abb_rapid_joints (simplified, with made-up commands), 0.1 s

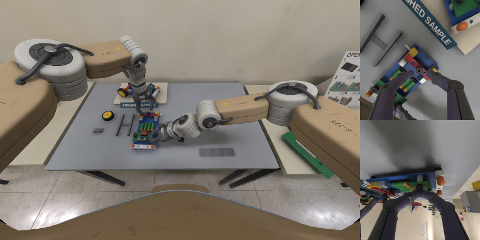R joints 76 4 -108 92 -23 -22 0, 369 128 867, 23 68 -69, -95 32 0, 0, tips 0 -8 145, 0 8 145. L joints 93 -1 -118 41 -72 23 -89, 506 168 880, 0 0 -100, 72 -70 0, 24, tips 0 21 146, 0 -20 147. Torso joints 514. Base. Head 0 54. Camera 94 0 1374, 58 0 -81, 0 -100 0
T_ROB_R: MoveAbsJ [76.4,3.9,-108.3,92.1,-22.7,-22.5,-0.3], v10, fine, tool0;
T_ROB_R: g_MoveTo 0.0;
T_ROB_R: Set_thumb [0.0,-7.9,144.5];
T_ROB_R: Set_index [0.0,7.7,145.3];
T_ROB_L: MoveAbsJ [93.5,-1.2,-118.1,40.8,-72.4,22.6,-89.0], v10, fine, tool0;
T_ROB_L: g_MoveTo 24.4;
T_ROB_L: Set_thumb [0.0,20.8,146.2];
T_ROB_L: Set_index [0.0,-20.2,146.9];
Set_torso [514.4];
Set_base [0.0,0.0,0.0];
Set_head [-0.1,54.3];

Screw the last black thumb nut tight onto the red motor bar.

T_ROB_R: MoveAbsJ [76.5,3.8,-108.3,92.0,-23.1,-22.5,-0.1], v30, fine, tool0;
T_ROB_R: Set_thumb [0.0,0.1,140.6];
T_ROB_R: Set_index [0.0,-5.8,138.8];
T_ROB_L: MoveAbsJ [93.4,-1.2,-117.1,40.5,-73.3,21.8,-61.2], v40, fine, tool0;
T_ROB_L: Set_index [0.0,-19.8,146.5];
Set_torso [512.3];
Set_base [-0.1,-0.1,0.0];
Set_head [0.0,54.3];
